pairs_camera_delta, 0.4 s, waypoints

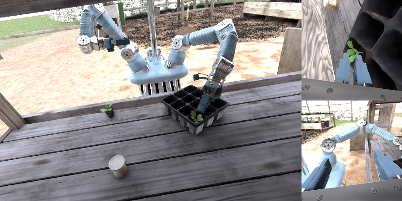R -138 -340 810, 97 -18 18, 24 42 -87, 94. L 227 38 633, -48 87 -10, 44 33 83, 14. Camera 931, -12 -80 -59

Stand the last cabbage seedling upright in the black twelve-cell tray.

R: position x=+0 y=+0 z=+0 rotation rx=-0.1 ry=+0.0 rz=+0.0 | L: position x=+9 y=-19 z=+0 rotation rx=+0.0 ry=+0.1 rz=+0.0
